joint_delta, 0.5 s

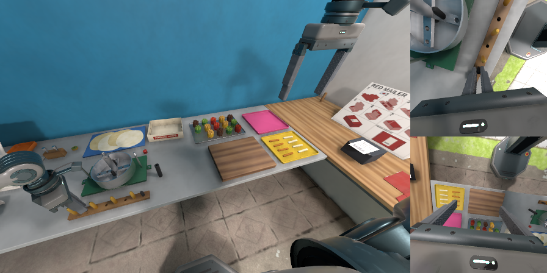R joints -6 129 23 108 -49 90 -152, 442 -426 419, 0 0 -100, 0 100 0, 128. L joints 104 67 -121 124 -96 72 -3, 469 374 44, 0 1 -100, -86 -51 0, 12. Torso joints 703. Base. Camera 135 -23 599, 72 -21 -67, -28 -96 0

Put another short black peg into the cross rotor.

R499500500499500500500500 L576483552478600581433488 B500500500
